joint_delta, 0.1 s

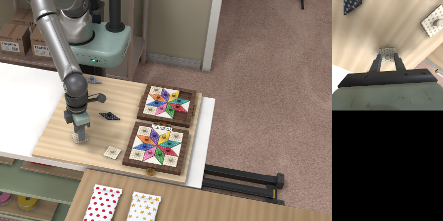R joints 5 51 39 85 -35 57 -85, 604 193 39, 0 0 -100, 79 61 0, 36. Torso joints 523. Camera 1719 621 1265, -73 -8 -68, -17 98 7

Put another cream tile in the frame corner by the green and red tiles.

R500500500500500500500464
